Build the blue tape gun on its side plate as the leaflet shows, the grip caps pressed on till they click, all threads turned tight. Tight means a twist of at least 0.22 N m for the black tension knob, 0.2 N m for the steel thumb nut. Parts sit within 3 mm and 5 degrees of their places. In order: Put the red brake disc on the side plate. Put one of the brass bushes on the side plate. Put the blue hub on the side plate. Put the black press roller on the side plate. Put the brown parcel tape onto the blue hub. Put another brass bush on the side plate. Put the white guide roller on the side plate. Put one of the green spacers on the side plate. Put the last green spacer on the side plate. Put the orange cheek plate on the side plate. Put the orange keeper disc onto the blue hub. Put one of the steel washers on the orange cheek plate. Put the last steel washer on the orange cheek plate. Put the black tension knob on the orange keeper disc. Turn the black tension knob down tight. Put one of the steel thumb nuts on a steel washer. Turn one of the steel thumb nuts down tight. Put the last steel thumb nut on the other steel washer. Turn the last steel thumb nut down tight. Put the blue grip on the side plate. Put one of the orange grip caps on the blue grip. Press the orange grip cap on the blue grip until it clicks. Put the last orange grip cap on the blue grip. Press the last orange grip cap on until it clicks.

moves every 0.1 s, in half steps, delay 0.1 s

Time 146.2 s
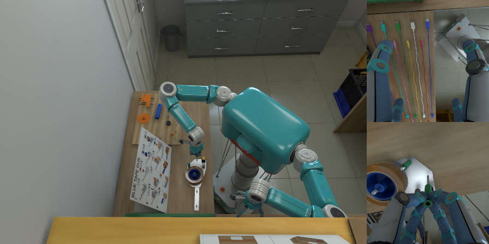C556 R502838419500600500586500551007t500489623i511500623m500510622r490500623e464767479 L560793330500600500435500576126t500573623i573500623m500427623r427500623e626756304

R503508501
R501510502
R501510502
hold
R500500500
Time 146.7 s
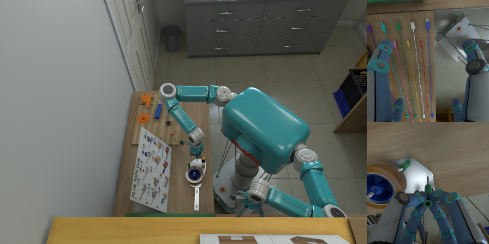C556 R502841419500600500586500552007t500489623i511500623m500510622r490500623e464769478 L560793330500600500435500576126t500573623i573500623m500427623r427500623e626756304

hold
hold
hold
R503518501
R503538501
R501548502
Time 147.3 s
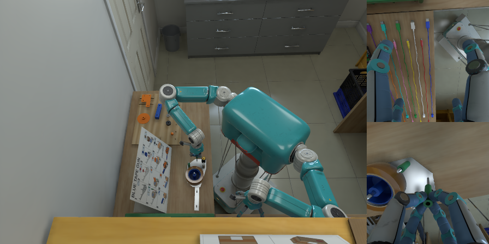C556 R502844419500600500586500552007t500489623i511500623m500510622r490500623e463770478 L560793330500600500435500576126t500573623i573500623m500427623r427500623e626756304

R501548502
R501540502
R501530502
R501516502
hold
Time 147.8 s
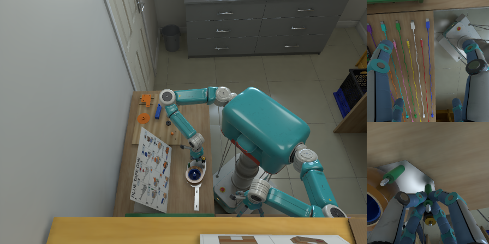C556 R502855419500600500586500552007t500489623i511500623m500510622r490500623e463778476 L560793330500600500435500576126t500573623i573500623m500427623r427500623e626756304

R501498502501500502500
hold
hold
R500498500500498500500t500510495i485500491m500487493r515500491
R500494500t500503498i495500497m500495498r506500497
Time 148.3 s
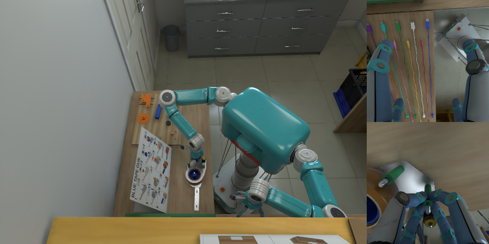C556 R502855419500600500586500552007t500489623i511500623m500510622r490500623e463778475 L560793330500600500435500576126t500573623i573500623m500427623r427500623e626756304

R500476500t500499500i501500500m500501500r499500500e500480504
R501454502500502500500t500498500i502500500m500502500r498500500e502466508
R499432503500508500500t500497500i503500500m500503500r497500500e504456516
R496420509500516500500t500496500i504500500m500503500r496500500e507452526
R479424529500526500500t500488500i511500500m500512500r487500500
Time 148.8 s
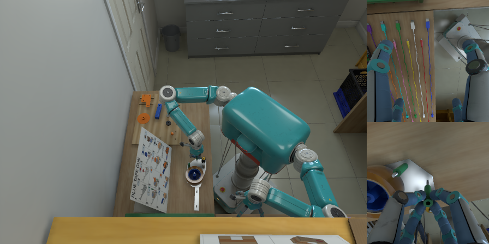C556 R501844419500600500587500549014t500486623i514500623m500513623r487500624e463772477 L560794330500600500435500576126t500573623i573500623m500427623r427500623e626756304

R465436550500534500500t500481500i519500500m500519500r480500500
R452460568500536500500t500475500i525500500m500526500r475500500
R445482576500536500500t500473500i528500500m500529500r472500500
R442500580500538500500t500473500i529500500m500530500r471500500
R442508580500538500500t500473499i529500499m500529499r471500499
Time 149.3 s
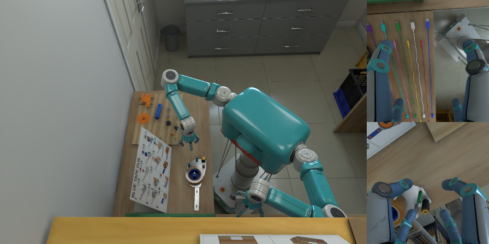C556 R490833435500600500598500519073t500456624i542500624m500542624r458500624e467764499 L560793330500600500435500576126t500573623i573500623m500427623r427500623e626756304

R444512579502536499500t500480499i523500499m500522499r477500499
R443512582502536499500
R444512579501536502500t500495500r494500499
R442512580501538502500
R442512580500536500500
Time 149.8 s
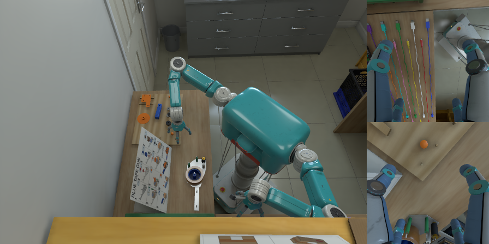C556 R474837457500600500599500484123t500431623i568500623m500568623r432500623e478764524 L560793330500600500435500576126t500573623i573500623m500427623r427500623e626756304

R442512578500536500500
R443512577501536502500
R444510579501538502500
R442510580500538500500
R441512581500536500500
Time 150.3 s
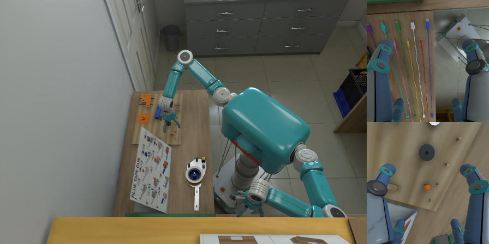C556 R458841478500600500587500451124t500431623i569500623m500568623r431500623e489762537 L560793330500600500435500576126t500573623i573500623m500427623r427500623e626756304

R442512578501536502500
R442512580501536502500
R442512580500538500500
R442512580500538500500
R443512577501536502500
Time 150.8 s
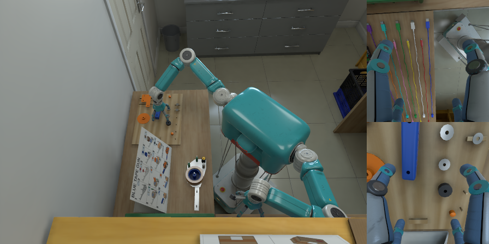C556 R442845500500600499565499424124t500431623i569500623m500568623r431500623e494761541 L560793330500600500435500576126t500573623i573500623m500427623r427500623e626756304

R443512577503536501500
R442510578500536500500
R442510580500536500500
R442512580501536502500
R444512579501536502500
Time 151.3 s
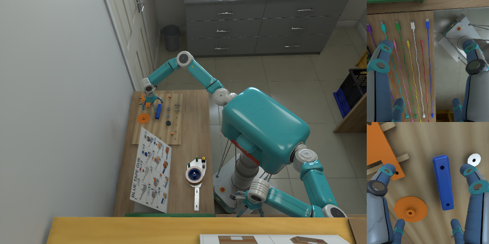C556 R426848521501600500536499407124t500431623i569500623m500568623r431500623e490764538 L560793330500600500435500576126t500573623i573500623m500427623r427500623e626756304

R443512577501536502500e462526470
R446514574503534501500e455532461
R453518561501530502500
R463524551501526502500
R478528536501520502500
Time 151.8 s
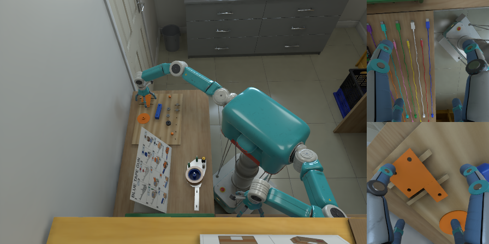C556 R411854541500600500503500400124t500431623i569500623m500568623r431500623e477775528 L560794330500600500435500576126t500573623i573500623m500427623r427500623e626756304

R488528520501514502500
R496516509500508500500
hold
hold
R500496500
hold
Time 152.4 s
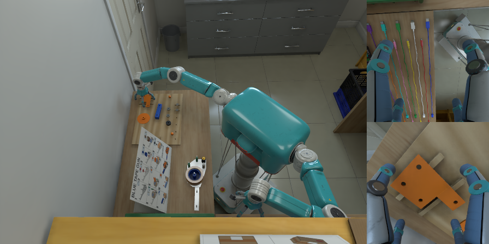C556 R409858543500600500496500400124t500431623i569500623m500568623r431500623e475780526 L560793330500600500435500576126t500573623i573500623m500427623r427500623e626756304

R500498500
R501500502
R503506501500502500500
R503514501
R500518500
R500516500
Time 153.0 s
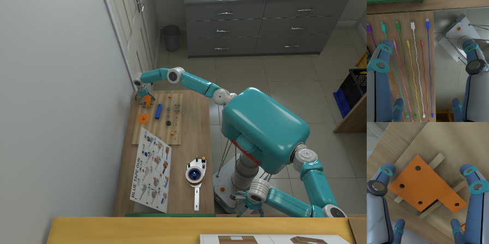C556 R409861543500600500495500400124t500431623i569500623m500568623r431500623e475782525 L560793330500600500435500576126t500573623i573500623m500427623r427500623e626756304

R501508502
hold
R503498501
R502498499
hold
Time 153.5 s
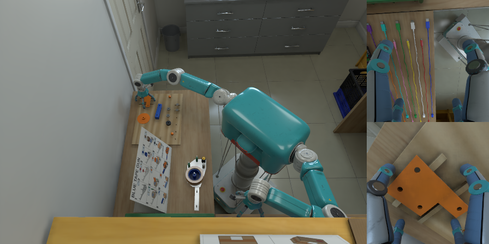C556 R409863543500600500495500400124t500431623i569500623m500568623r431500623e474783525 L560793330500600500435500576126t500573623i573500623m500427623r427500623e626756304

Rt500505500i495500500m500495500r505500500
Rt500506500
Ri495500500m500495500r505500500
Rt500503500i495500500m500495500r505500500
Rt500502500i495500500m500495500r505500500
Rt500502500i495500500m500495500r505500500
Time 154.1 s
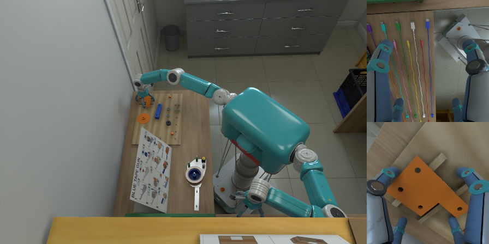C556 R409863543500600500495500400110t500437623i562500623m500561623r438500623e474783525 L560793330500600500435500576126t500573623i573500623m500427623r427500623e626756304

Rt500503500i495500500m500495500r505500500
Rt500503500i495500500m500495500r505500500
Rt500503500i495500500m500495500r505500500
Rt500504500i495500500m500495500r505500500
Rt500504500i495500500m500495500r505500500
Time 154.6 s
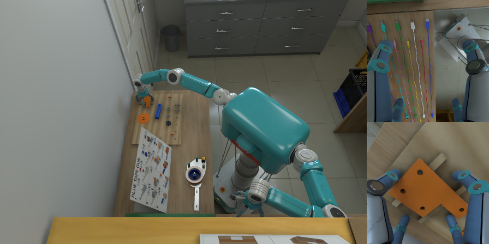C556 R409863543500600500495500400098t500442623i554500623m500553623r446500623e474783525 L560793330500600500435500576126t500573623i573500623m500427623r427500623e626756304

Rt500504500i495500500m500495500r505500500
Rt500504500i495500500m500495500r505500500
Rt500504500i495500500m500495500r505500500
Rt500504500i495500500m500495500r505500500
Rt500504500i495500500m500495500r505500500
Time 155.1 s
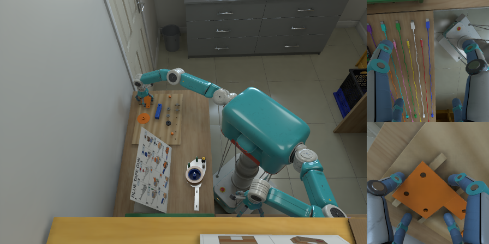C556 R409863543500600500495500400086t500448623i548500623m500547623r452500623e474783525 L560793330500600500435500576126t500573623i573500623m500427623r427500623e626756304

Rt500504500i495500500m500495500r505500500
Rt500504500i495500500m500495500r505500500
Rt500504500i495500500m500495500r505500500
Rt500504500i495500500m500495500r505500500
Rt500505500i495500500m500495500r505500500
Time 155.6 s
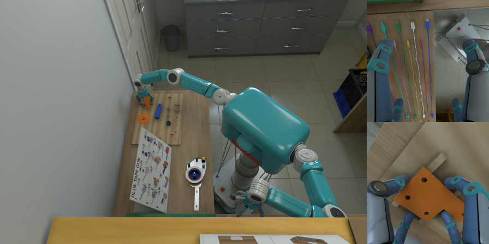C556 R409863543500600500495500400074t500453623i541500623m500540623r459500623e474783525 L560793330500600500435500576126t500573623i573500623m500427623r427500623e626756304

Rt500505500i499500500m500495500r501500500
Rt500499500m500495500
Rt500499500m500495500
Rt500504499i495500499m500496499r505500499
Rt500512498i487500497m500490497r513500497
Rt500517497i479500495m500482495r521500495
Rt500517497i478500495m500481494r521500495
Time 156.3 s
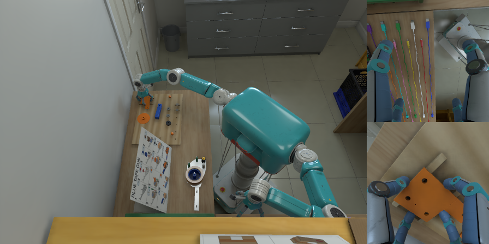C556 R409863543500600500495500400066t500456623i539500623m500535623r461500623e474783525 L560793330500600500435500576126t500573623i573500623m500427623r427500623e626756304

R502494499m500481494
R504476498500504500500t500515497
R509458491500508500500m500481494
R524452469500516500500r521499495
R542460446500522500500
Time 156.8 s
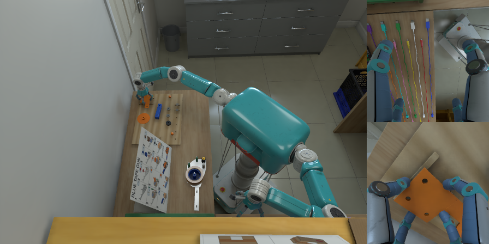C556 R411857542500600500491500400065t500457623i539500623m500535623r462500623e476779526 L560793330500600500435500576126t500573623i573500623m500427623r427500623e626756304

R557472427500526500500
R565482414500530500500
R568486410500530500500
R568488410500532500500
R568490410499532498500
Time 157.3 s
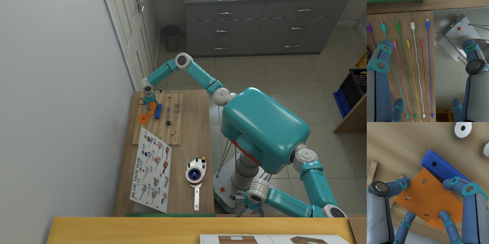C556 R426851521499600501466500406065t500457623i539500623m500535623r462500623e488765537 L560793330500600500435500576126t500573623i573500623m500427623r427500623e626756304

R568488410499532498500
R568488410499532498500
R569488412499532498500
R567490413499530498500
R566490411500530500500
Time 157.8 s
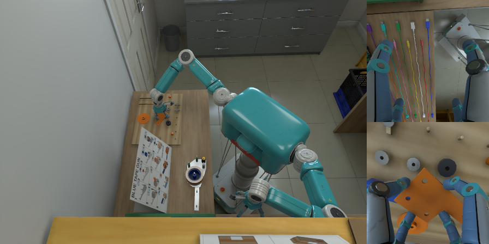C556 R444849496500600500440500420065t500457623i539500623m500535623r462500623e492763540 L560793330500600500435500576126t500573623i573500623m500427623r427500623e626756304

R566488411500532500500i479499494r521499494
R567488413500532500500i479499494r521499494
R567488413500532500500i479499495r521499495
R567488413499532498500i479499495r521499495e462502461
R567488413499532498500i479499495r521499495
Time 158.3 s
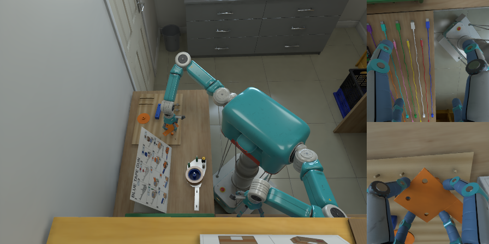C556 R463847472500600501420500440064t500457623i539500623m500535623r462500623e487764535 L560793330500600500435500576126t500573623i573500623m500427623r427500623e626756304

R565488412500532500500i479498494r521498494
R567490413500532500500i479498494r521498494
R565488414498532501500i479498494r521498494
R565488414500532500500i479498494r521498494
R567488413500532500500i479498494r521498494
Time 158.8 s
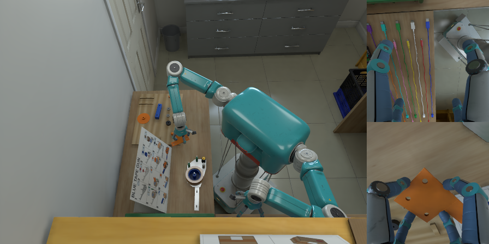C556 R482844446500600500405500468064t500457623i539500623m500535623r462500623e471765512 L560793330500600500435500576126t500573623i573500623m500427623r427500623e626756304

R565488414500532500500i479498494r521498494
R565488414500532500500i479498494r521498494e471500384
R563490417500530500500i479498494r521498494e483494382
R558492422498528501500i479498494r521498494
R552502435498524501500i479498494r521498494
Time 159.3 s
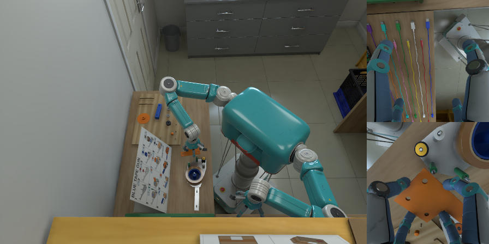C556 R498842425500600501400500493064t500457623i539500623m500535623r462500623e465765487 L560794330500600500435500576126t500573623i573500623m500427623r427500623e626756304

R542510446500520500500i479498494r521498494
R527520465500516500500i479498494r521498494
R515524481500512500500i479498495r521498495
R508516494i479498495r521498495
R504504498497502499500i479498494r521498494
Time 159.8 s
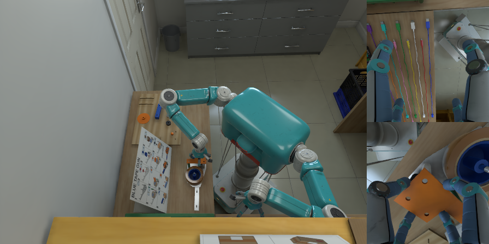C556 R506847414500600501400500508064t500457623i539500623m500535623r462500623e465769468 L560793330500600500435500576126t500573623i573500623m500427623r427500623e626756304

R501498502i479498494r521498494
Ri479498494r521498494
Ri479498494r521498494
Ri479498495r521498495
R500498500i479497495r521497495
R498502501501498502500i479497494r521497494
R498504501i479497494r521497494
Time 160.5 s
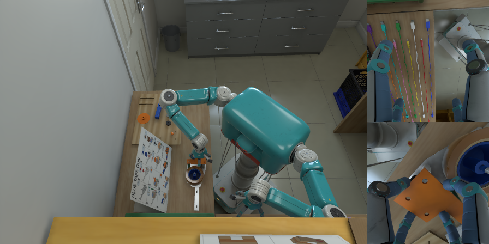C556 R506847414500600500400500509064t500457623i539500623m500535623r462500623e465770468 L560793330500600500435500576126t500573623i573500623m500427623r427500623e626756304

R500506500i479497494r521497494
R500506500i479497494r521497494
R501504502i479497494r521497494
R503504501i479497495r521497495
R503508501i479497494r521497494
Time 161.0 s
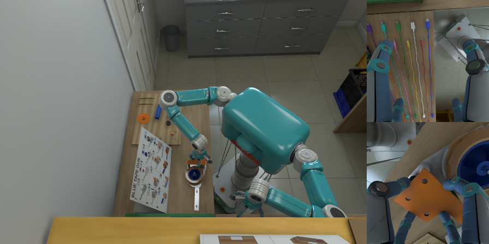C556 R506849414500600500400500508064t500457623i539500623m500535623r462500623e465771468 L560793330500600500435500576126t500573623i573500623m500427623r427500623e626756304

R501508502i479497494r521497494
R501508502i479497494r521497494
R501508502i479497494r521497494
R501506502i479497494r521497494
Ri479497494r521497494
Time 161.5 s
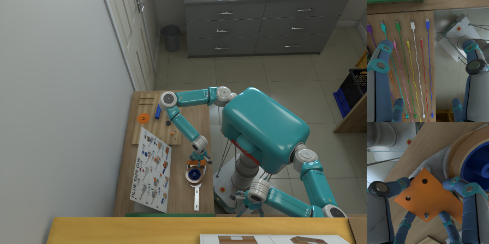C556 R506852414500600500400500508064t500457623i539500623m500535623r462500623e464773467 L560793330500600500435500576126t500573623i573500623m500427623r427500623e626756304

Ri480497495r521497495
Ri480497495r521497495
Ri480497495r521497495
Ri480497495r521497494
Rt500508499i490498498m500490498r511498498
R502500499500498500500t500499500i499500500m500499500r501500500
R500492500t500498500i501500500m500501500r499500500
R500480500t500498500i503500500m500503500r497500500
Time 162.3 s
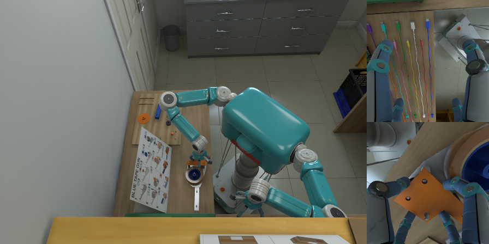C556 R506852414500600500400500507066t500456623i539500623m500535623r461500623e464773467 L560793330500600500435500576126t500573623i573500623m500427623r427500623e626756304

R500478500500502500500t500498500i503500500m500503500r497500500
R503486501t500498500i502500500
Rt500499500i503500500m500504500r497500500
Rt500502500m500506500
R501498502m500506500r498500500
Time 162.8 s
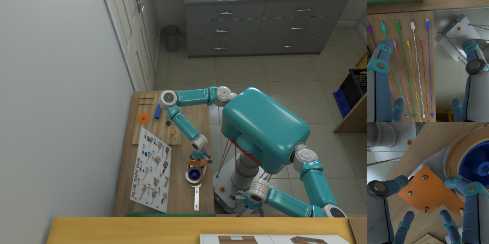C556 R506849414500600500400500508073t500453623i543500623m500539623r457500623e464771468 L560793330500600500435500576126t500573623i573500623m500427623r427500623e626756304

hold
hold
R501498502
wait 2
R498478505t500509500i492500500m500492500r508500500
R490458512500502500500t500512500i488500500m500488500r512500500
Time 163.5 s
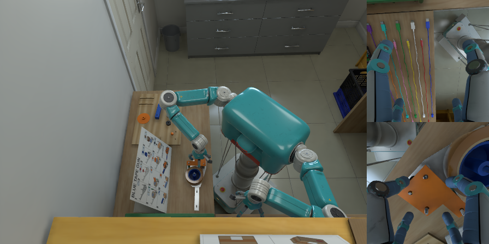C556 R506849414500600500400500508076t500455623i544500623m500544623r456500623e464771468 L560793330500600500435500576126t500573623i573500623m500427623r427500623e626756304

R474452527t500512500i488500500m500488500r512500500
R453460545502504499500t500512500i488500500m500488500r512500500
R437478560500504500500t500504500i497500500m500497500r503500500e503480596
R428496569500504500500t500505499i493500499m500493498r508500498e507488607
R424504574500504500500t500503500i498500500m500497500r503500500
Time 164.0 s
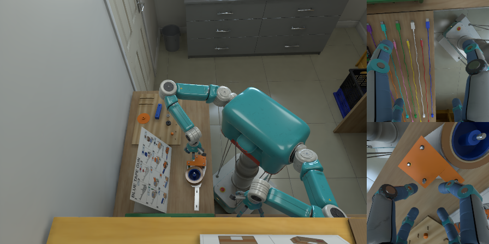C556 R496840423500600500401500510046t500471623i530500623m500530623r470500623e464765484 L560793330500600500435500576126t500573623i573500623m500427623r427500623e626756304

R425508576500504500500t500504500i496500500m500496500r505500500
R424510574500506500500i497500501m500497501
R424510574t500503499i495500499m500496499r505500499
R424508574500504500500t500508497i488500496m500488496r512500496
R424508574500504500500t500502500i497500499m500497499r503500499
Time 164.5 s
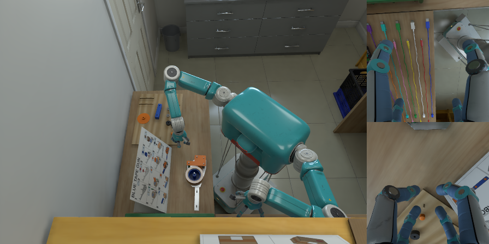C556 R475843443500600500401500514037t500475623i526500623m500526623r475500623e470765511 L560794330500600500435500576126t500573623i573500623m500427623r427500623e626756304

R423508572501504502500t500505498i492500497m500492497r508500497
R421510573501506502500t500496502i505500502m500505502r494500502
R422510575
R424508574500504500500m500506503
R424508574500504500500
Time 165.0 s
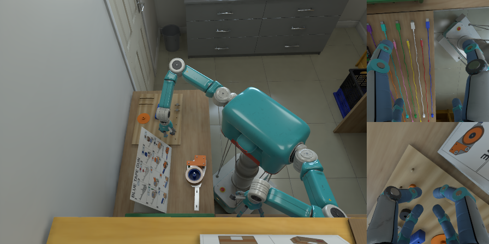C556 R453846463500600500402500519031t500477622i522500622m500522622r479500622e478766526 L560793330500600500435500576126t500573623i573500623m500427623r427500623e626756304

R424508574500504500500
R423508572501504502500
R423508572501506502500e496504497
R424510574e494502492
R423508572501504502500
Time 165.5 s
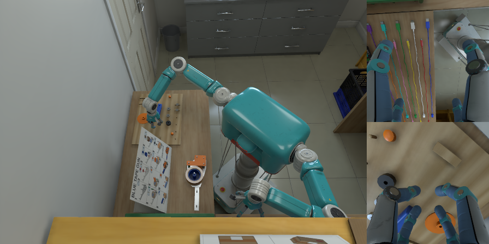C556 R432849483500600500403500523036t500476623i524500623m500525623r476500623e480767529 L560793330500600500435500576126t500573623i573500623m500427623r427500623e626756304

R427510568501504502500
R434512564500504500500
R445518554
R457522543501502502500
R472526528501502502500
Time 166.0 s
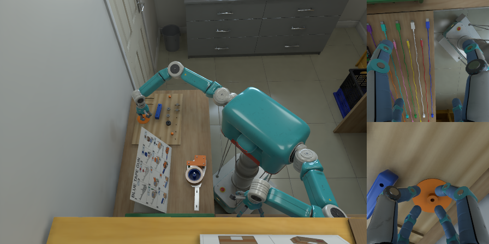C556 R413853500501600500404501526036t500476623i524500623m500525623r476500623e475771524 L560793330500600500435500576126t500573623i573500623m500427623r427500623e626756304

R484526517
R495516507500502500500
R499504503
hold
hold
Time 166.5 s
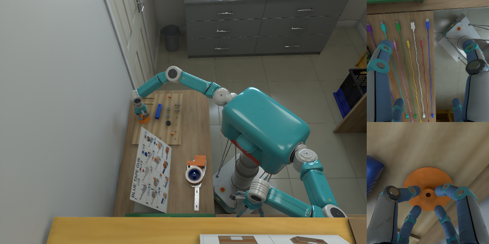C556 R409858504500600500404500528036t500476623i524500623m500525623r476500623e473775521 L560793330500600500435500576126t500573623i573500623m500427623r427500623e626756304

hold
hold
hold
R500496500
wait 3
R502506499
R502516499
R503520501
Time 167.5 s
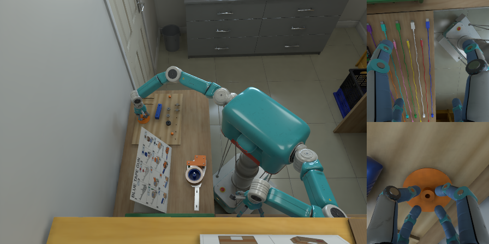C556 R409859504500600500404500528036t500476623i524500623m500525623r476500623e473776521 L560793330500600500435500576126t500573623i573500623m500427623r427500623e626756304

R503516501
R503508501
hold
hold
Rt500504500i497500501m500495500r503500501
Rt500505500i496500501r504500501
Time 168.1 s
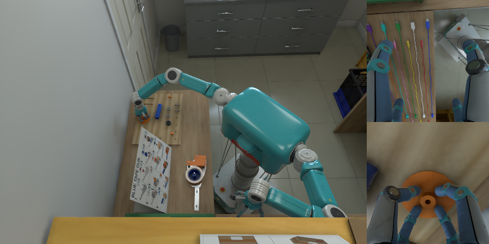C556 R409863504500600500404500528035t500476623i524500623m500525623r476500623e472777520 L560793330500600500435500576126t500573623i573500623m500427623r427500623e626756304

Rt500505500i496500500m500495500r504500500
Rt500505500i494500500m500494500r506500500
Rt500505500i494500500m500494500r506500500
Rt500505500m500494500
Rt500499500i494500500m500494500r506500500
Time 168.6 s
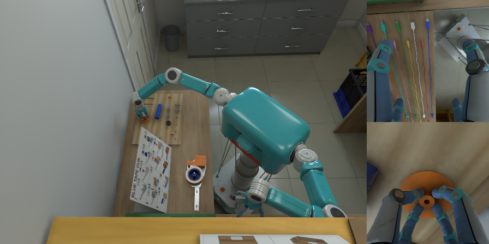C556 R409863504500600500404500528021t500483623i517500623m500517624r482500624e472777520 L560793330500600500435500576126t500573623i573500623m500427623r427500623e626756304

R500498500i494500499m500499499r501500499
Rt500503499i498500499m500497499r503500499
Rt500509497i491500495m500490495r511500495
Rt500514494i484500491m500482491r519500491
Rt500511495i485500492m500483492r517500492
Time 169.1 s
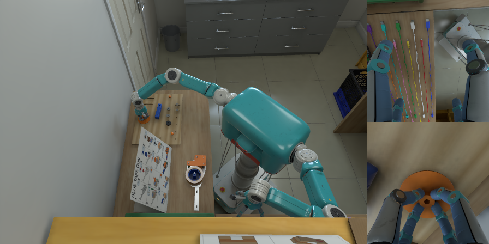C556 R409863504500600500404500528018t500484623i515500623m500515624r483500624e472777520 L560793330500600500435500576126t500573623i573500623m500427623r427500623e626756304

R501494502m500484492
R502476499500498500500
R504454495500496500500
R518436486500492500500
R533428472500488500500
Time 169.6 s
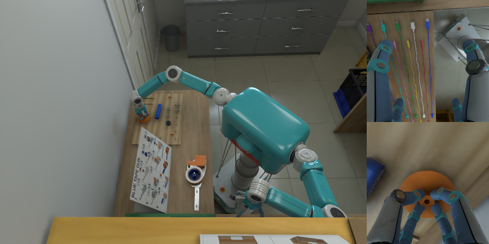C556 R410856503500600500403500526017t500484623i514500623m500515623r484500624e473775521 L560793330500600500435500576126t500573623i573500623m500427623r427500623e626756304

R552438452500484500500
R569454437500484500500
R578472430500484500500
R579484427500482500500
R583490425499482498500t500511494m501484491r517501491
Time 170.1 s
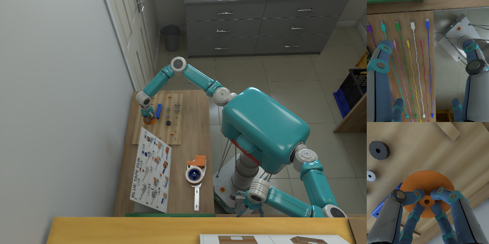C556 R426844488499600501401499511017t500484623i514500623m500515623r484500624e480767529 L560793330500600500435500576126t500573623i573500623m500427623r427500623e626756304

R583490425499484498500m501484491
R583490425499484498500i485501492m501484491e499488494
R580490424499482498500i485501492m501484491
R578490421500482500500
R575490420500484500500
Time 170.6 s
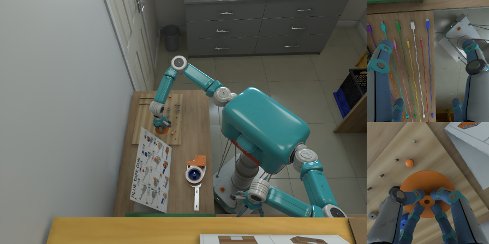C556 R448842467500600501400500495017t500484623i514500623m500515623r484500624e480764528 L560794330500600500435500576126t500573623i573500623m500427623r427500623e626756304

R569490416499484498500
R567490413499482498500
R564490410500482500500
R558490409500484500500e463498420
R557490407497484499500i486501492m501484491r516501491e467498411
